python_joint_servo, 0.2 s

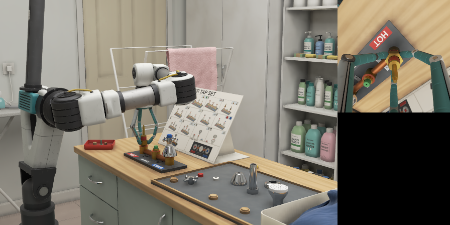R joints 105 22 -89 95 -82 93 -120, 490 34 946, 0 0 -100, 97 22 0, 29, tips 0 -20 198, 18 11 199, -18 11 199. Torso joints 271. Base. Camera -575 -1607 1430, 58 79 -18, 81 -59 -1
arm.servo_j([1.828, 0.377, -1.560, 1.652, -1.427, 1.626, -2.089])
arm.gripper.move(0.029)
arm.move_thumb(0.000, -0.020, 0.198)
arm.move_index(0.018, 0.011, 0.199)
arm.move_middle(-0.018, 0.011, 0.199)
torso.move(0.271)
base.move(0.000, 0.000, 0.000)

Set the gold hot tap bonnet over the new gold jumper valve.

arm.servo_j([1.824, 0.378, -1.562, 1.654, -1.431, 1.622, -2.087])
arm.gripper.move(0.014)
arm.move_thumb(0.000, 0.000, 0.191)
arm.move_index(-0.012, -0.006, 0.185)
arm.move_middle(0.013, -0.007, 0.185)
